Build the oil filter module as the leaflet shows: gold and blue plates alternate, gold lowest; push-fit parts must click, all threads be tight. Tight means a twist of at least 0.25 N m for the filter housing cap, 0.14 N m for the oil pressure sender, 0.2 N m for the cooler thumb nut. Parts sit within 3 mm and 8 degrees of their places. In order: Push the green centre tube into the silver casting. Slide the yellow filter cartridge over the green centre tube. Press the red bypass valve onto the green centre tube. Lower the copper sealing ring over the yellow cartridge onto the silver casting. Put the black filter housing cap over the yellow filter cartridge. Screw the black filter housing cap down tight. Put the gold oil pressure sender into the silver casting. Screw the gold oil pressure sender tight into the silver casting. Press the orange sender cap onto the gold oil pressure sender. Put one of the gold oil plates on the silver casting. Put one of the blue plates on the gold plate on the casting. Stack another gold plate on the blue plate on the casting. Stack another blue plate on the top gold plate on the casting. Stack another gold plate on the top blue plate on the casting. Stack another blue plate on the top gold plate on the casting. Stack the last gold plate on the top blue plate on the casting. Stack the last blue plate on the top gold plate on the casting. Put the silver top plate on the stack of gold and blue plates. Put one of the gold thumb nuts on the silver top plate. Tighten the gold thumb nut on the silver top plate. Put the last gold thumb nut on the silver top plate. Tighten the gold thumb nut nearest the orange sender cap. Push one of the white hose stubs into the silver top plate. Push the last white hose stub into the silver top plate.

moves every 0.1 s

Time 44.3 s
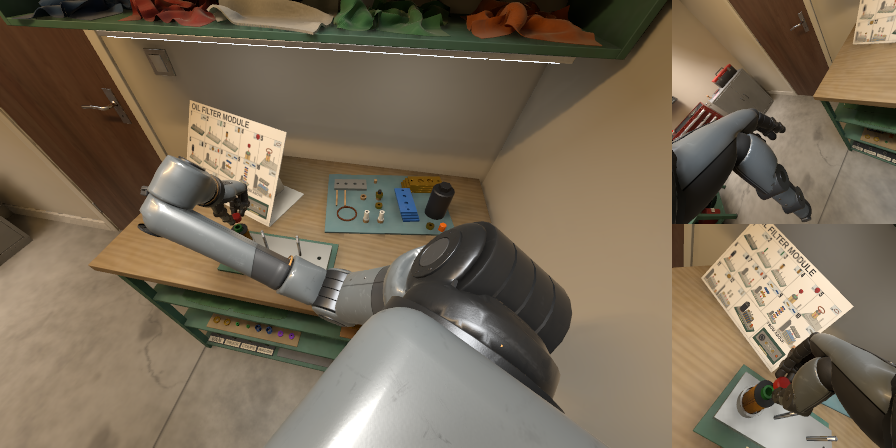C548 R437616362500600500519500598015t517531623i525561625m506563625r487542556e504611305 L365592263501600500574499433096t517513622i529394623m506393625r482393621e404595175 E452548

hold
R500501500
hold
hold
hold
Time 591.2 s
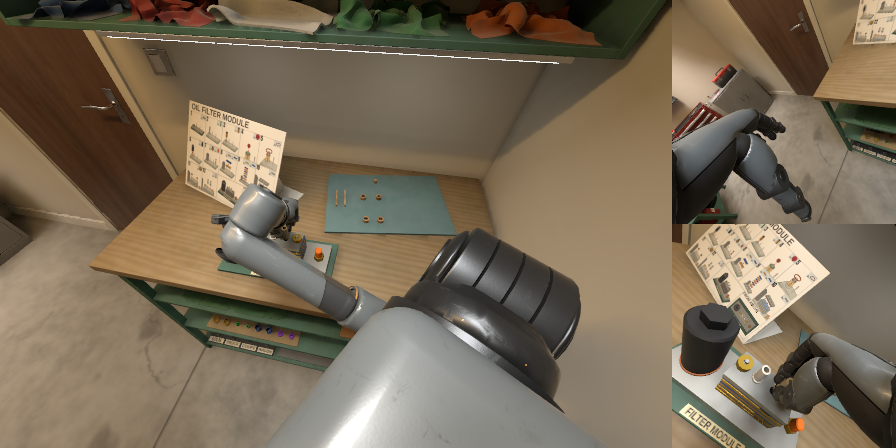C548 R468622355501600504510496599004t517534623i524552625m506558624r486543557e533622293 L365592263501600500574499433096t517513622i529394623m506393625r482393621e404595175 E452548

R500503501
R501502500
R502501498
R500500497
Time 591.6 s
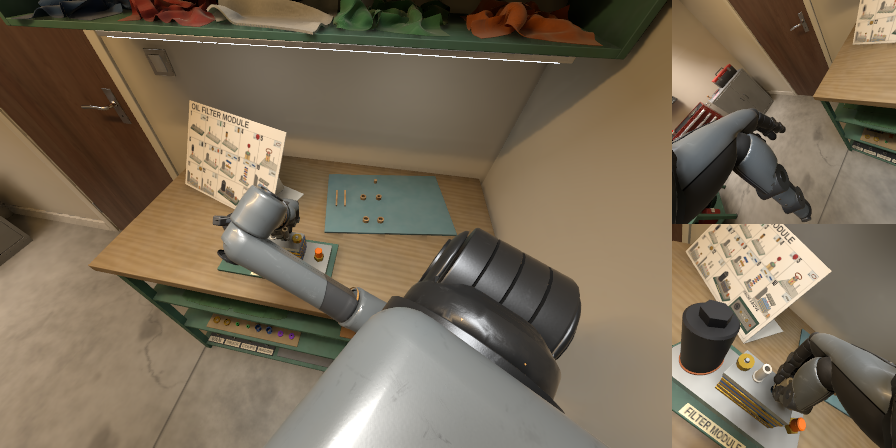C548 R469623355501600504510496599004t517534623i524552625m506558624r486543557e533622292 L365592263501600500574499433096t517513622i529394623m506393625r482393621e404595175 E452548

R498501498
R498501500
R498501502
R500501502
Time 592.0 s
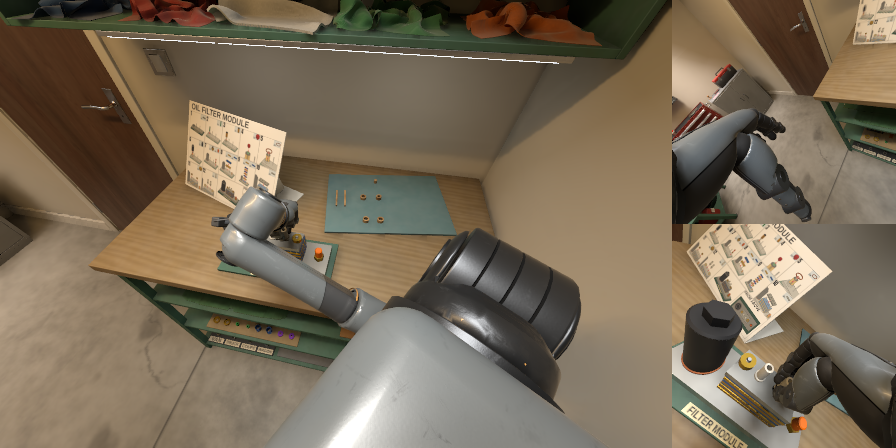C548 R468623355501600504510496599004t517534623i524552625m506557624r486543557e533622292 L365592263501600500574499433096t517513622i529394623m506393625r482393621e404595175 E452548

R502501502
R502502501
R501504500t500508498i500498500
R500504499t500509497i500497499
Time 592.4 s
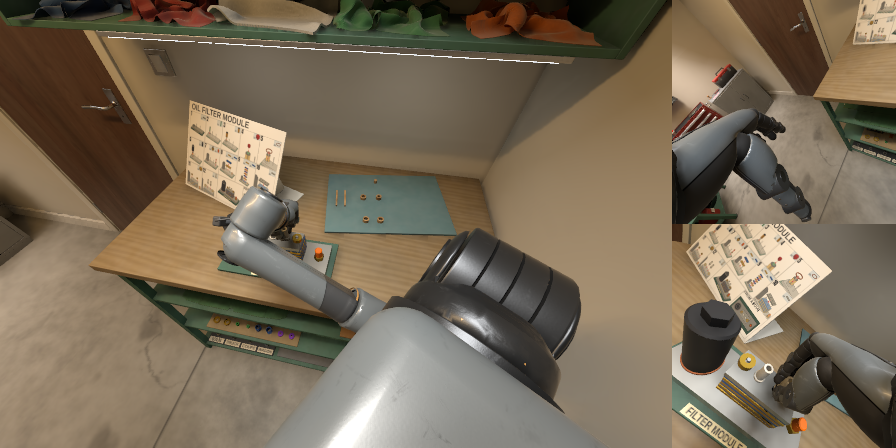C548 R468624355501600504510496599004t517534623i524552625m506557624r486543557e533623292 L365592263501600500574499433096t517513622i529394623m506393625r482393621e404595176 E452548

Rt500511497m500493497
hold
Rt500510497
hold
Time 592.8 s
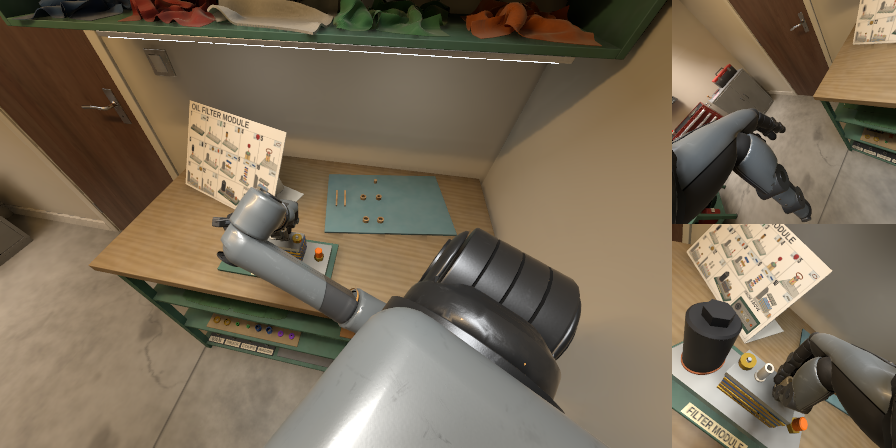C548 R468624355501600504510496599003t517535623i524552624m506557624r486543557e533623292 L365592263501600500574499433096t517513622i529394623m506393625r482393621e404595176 E452548

R501501501
R501499501
R501495500
R500492500t499508497i500498499m500494497
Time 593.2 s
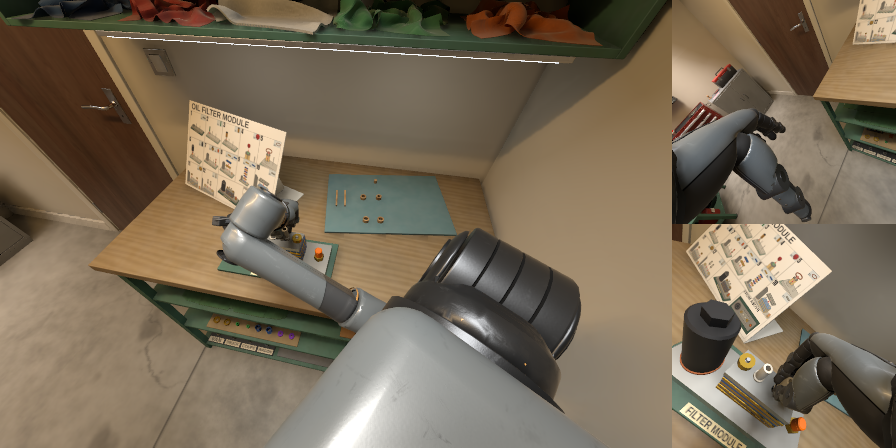C548 R468623355501600504510496599003t517535623i524552624m506558624r486543557e533622292 L365592263501600500574499433096t517513622i529394623m506393625r482393621e404595175 E452548

R500491500t499506498
R500493500m500494498
Ri500499500
R500499500
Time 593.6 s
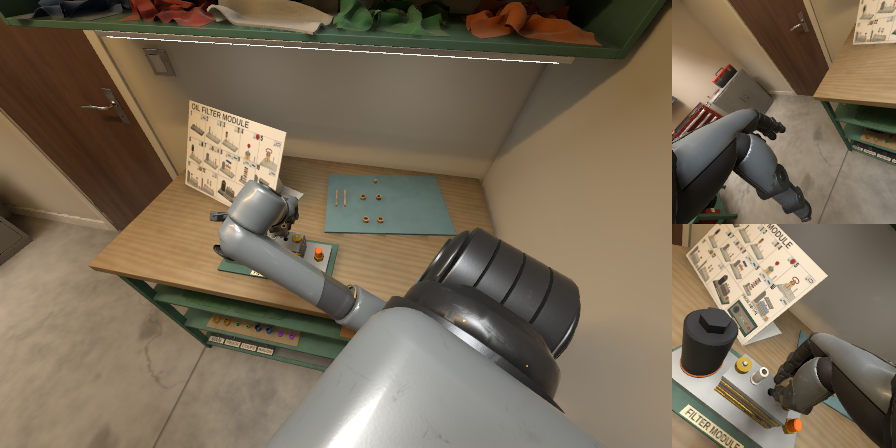C548 R468620355501600504510496599004t517534623i524552624m506558624r486543557e531622293 L365592263501600500574499433096t517513622i529394623m506393625r482393621e404595175 E452548

hold
hold
R501503501498500500500
R502505502496500500500
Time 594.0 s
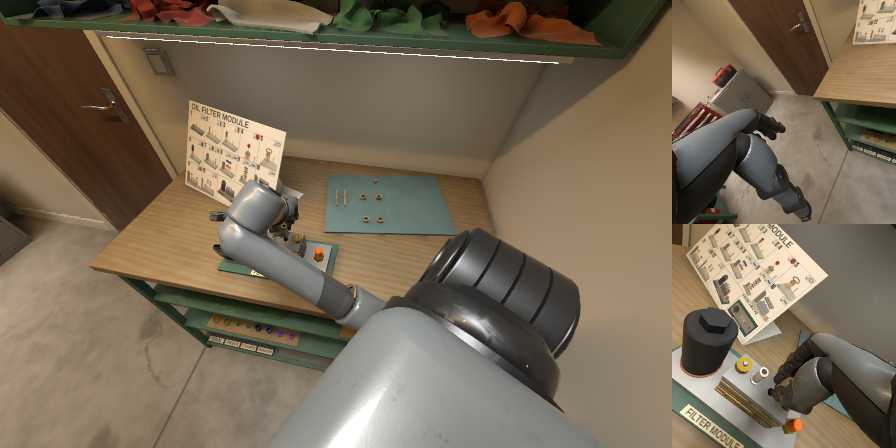C548 R468620355501600503510497599004t517534623i524552625m506558624r486543557e531622293 L365592263501600500574499433096t517513622i529394623m506393625r482393621e404595175 E452548

R502505502
R501505502499500500500
R501504501
R501503501
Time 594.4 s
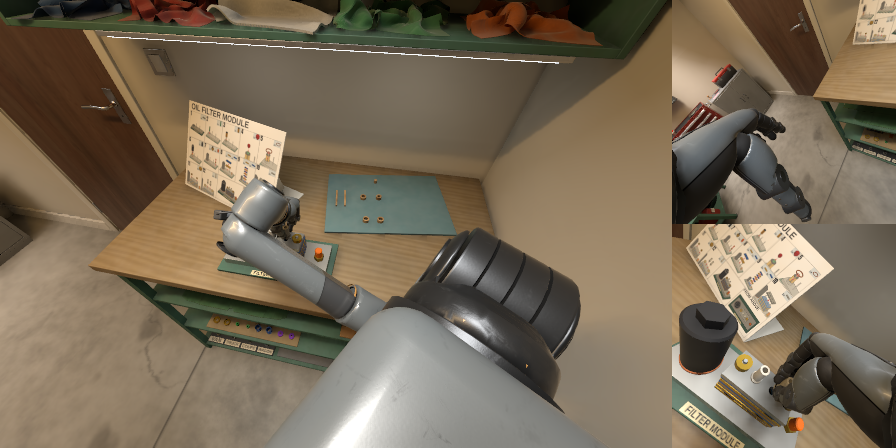C548 R469623356501600500510500599004t517534623i524552625m506558624r486543557e531622293 L365592263501600500574499433096t517513622i529394623m506393625r482393621e404595175 E452548

R501502500
R501501499
R500500498
R498500498
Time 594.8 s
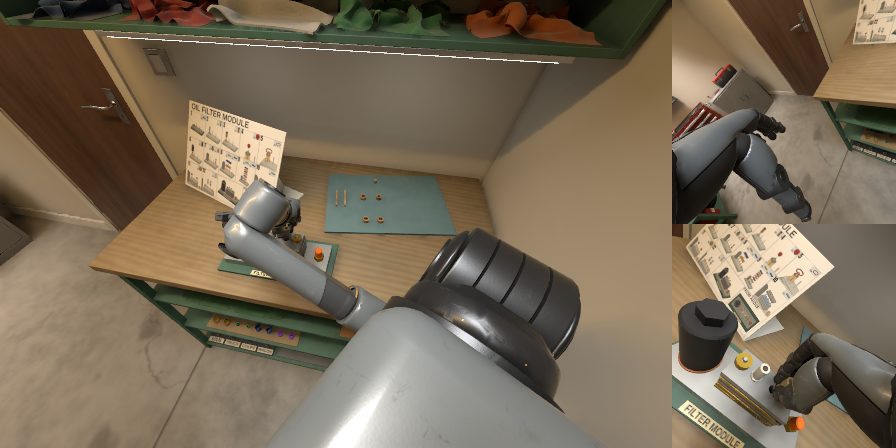C548 R469623355501600500510500599004t517534623i524552625m506558624r486543557e532622292 L365592263501600500574499433096t517513622i529394623m506393625r482393621e404595175 E452548

R497500500
hold
R500501502
R502501502
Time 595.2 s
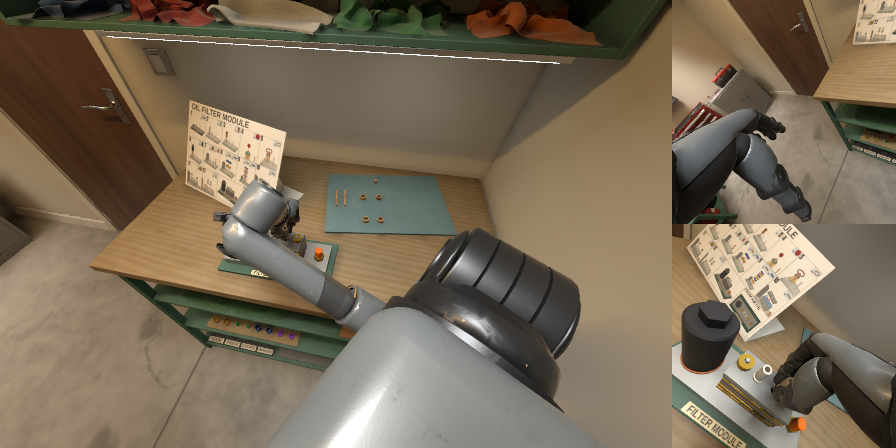C548 R468623356501600500510500599004t517534623i524552625m506558624r486543557e531622292 L365592263501600500574499433096t517513622i529394623m506393625r482393621e404595175 E452548

R502503500
R501504499t500508498i500498499m500493497
Rt500509498i500497499e504500501
R501504500t500510497m500492496
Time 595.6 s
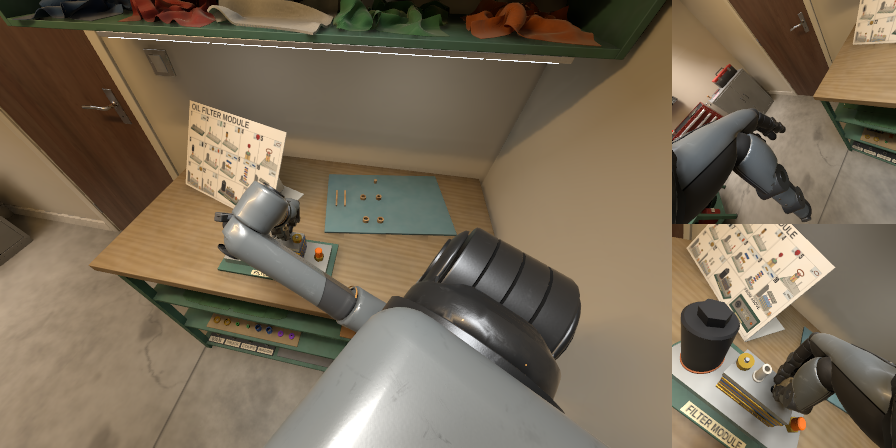C548 R469624356501600500510499599004t517534623i524552624m506557624r486543557e532622293 L365592263501600500574499433096t517513622i529394623m506393625r482393621e404595176 E452548

hold
hold
R501501501m500493497 L500500502
R501499501
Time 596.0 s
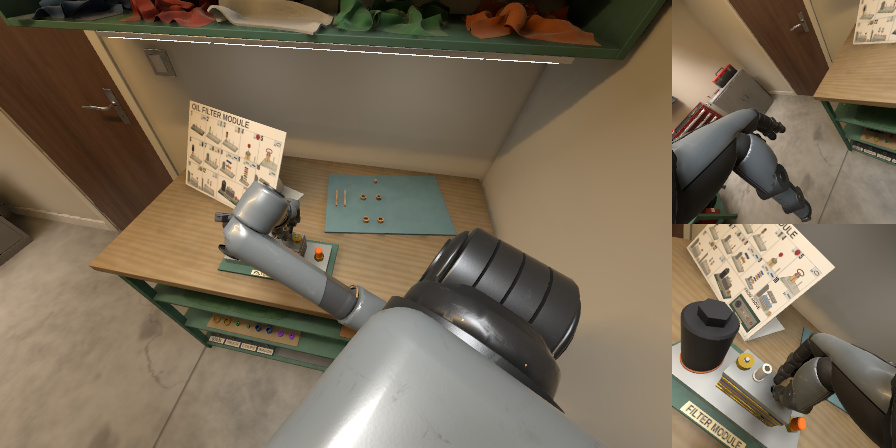C548 R469623356501600500510500599003t517535623i524551624m506557624r486543557e532622293 L365592263501600500574499433096t517513622i529394623m506393625r482393621e404595176 E452548

R501495501
R501492500t500508498i500499499m500493497
R499491499t500506498m500494497 L500500498
R499493499 L500500498
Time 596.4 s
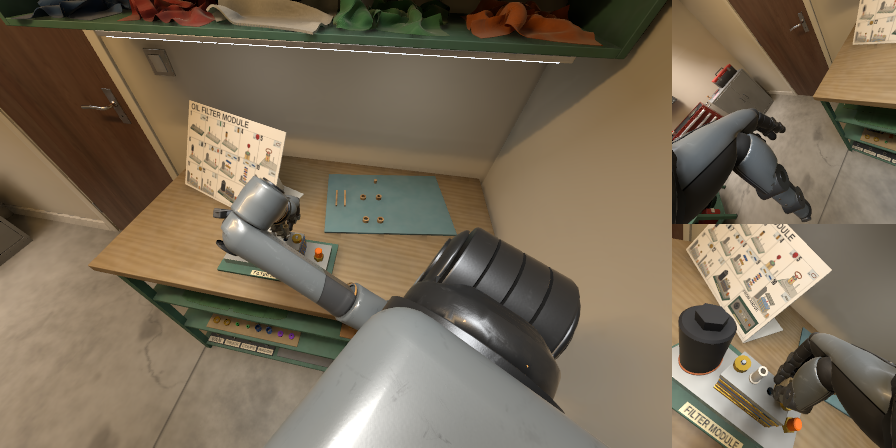C548 R469621356501600500510500599004t517534623i524552624m506557624r486543557e531622294 L365592263501600500574499433096t517513622i529394623m506393625r482393621e404595175 E452548

Ri500499500
hold
hold
hold
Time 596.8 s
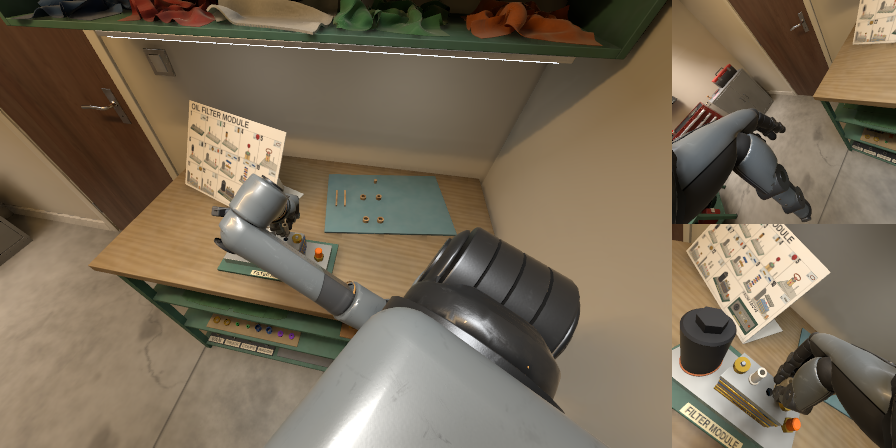C548 R469620356501600500510500599004t517534623i524552625m506557624r486543557e530622294 L365592263501600500574499433096t517513622i529394623m506393625r482393621e404595175 E452548

R499503500502500501500
R497505500505500502500
R497506499
R499505500501500501500
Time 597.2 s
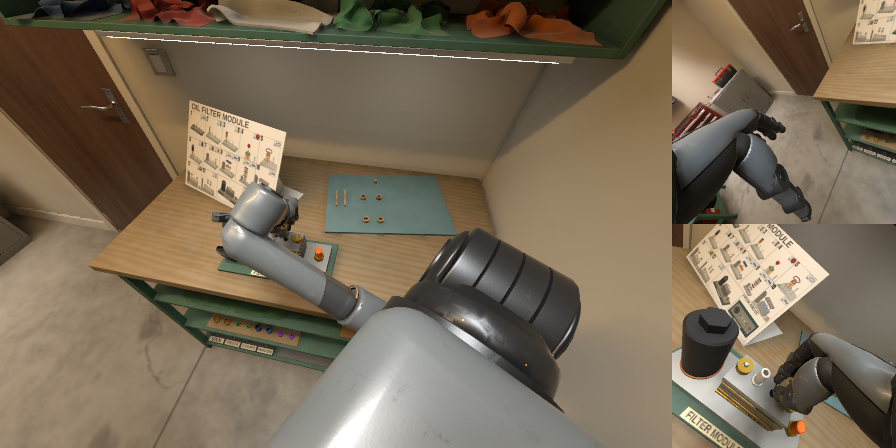C548 R468622356499600505510496599004t517534623i524552625m506557624r486543557e533622293 L365592263501600500574499433096t517513622i529394623m506393625r482393621e404595175 E452548

R500504501e506499502
R501503502e507499506
R502502500e506499504
R502501498
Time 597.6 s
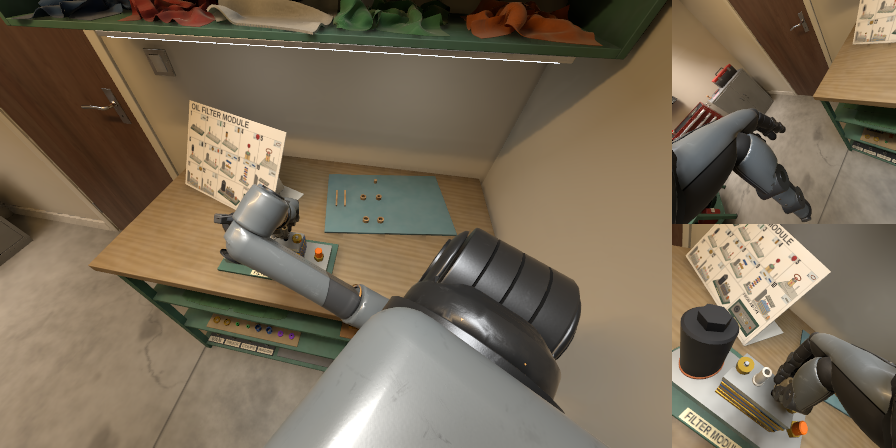C548 R468623356499600504510496599004t517534623i524552625m506557624r486543557e535622294 L365592263501600500574499433096t517513622i529394623m506393625r482393621e404595175 E452548

R500500497
R498500498
R497500500
R498501502
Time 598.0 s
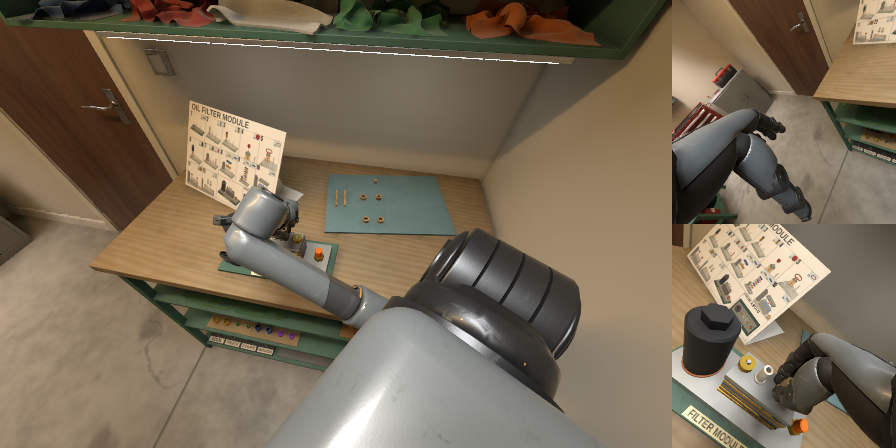C548 R468623355499600504510496599004t517534623i524552625m506557624r486543557e535622294 L365592263501600500574499433096t517513622i529394623m506393625r482393621e404595175 E452548

R500501502
R502501502
R502502500
R501504499
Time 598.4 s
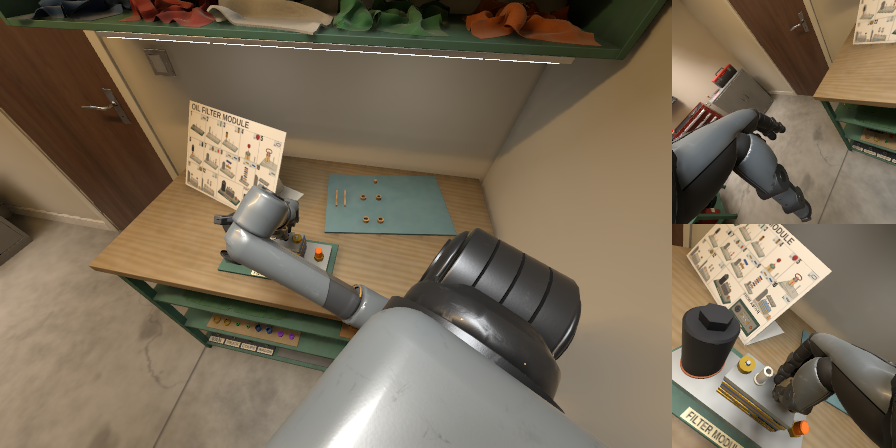C548 R468624356498600504510496599004t517534623i524552624m506557624r486543557e535622294 L365592263501600500574499433096t517513622i529394623m506393625r482393621e404595175 E452548

Rt500508498
R500503500t500509497i500498499m500494497
Rt500511497m500493497
hold
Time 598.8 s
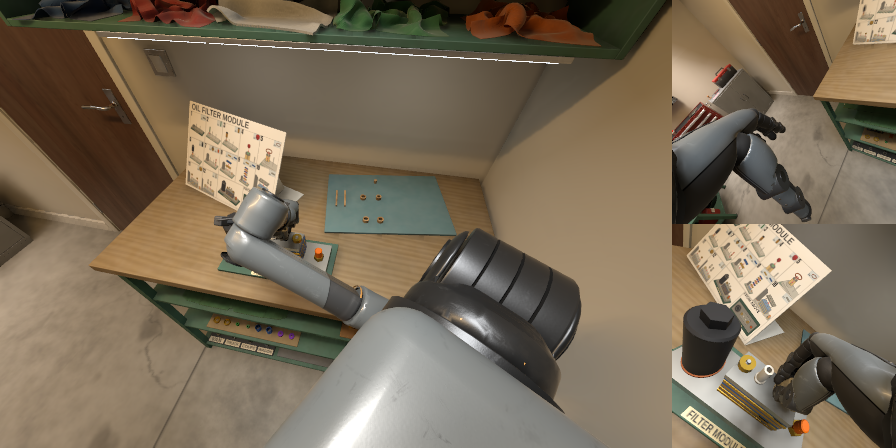C548 R468624356498600505510496599004t517534623i524552624m506557624r486543557e535622294 L365592263501600500574499433096t517513622i529394623m506393625r482393621e404595175 E452548

hold
R500501500t500510497i500497499
R500498501
R500494501
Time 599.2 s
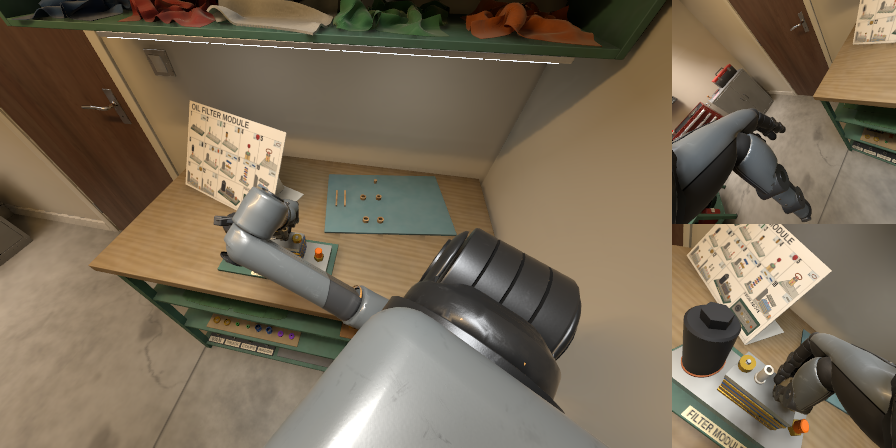C548 R468624356499600504510496599003t517535623i524552624m506557624r486543557e535622294 L365592263501600500574499433096t517513622i529394623m506393625r482393621e404595175 E452548

R500491500t500506499i500499500m500494498
R500491499
R500493499m500494497
hold
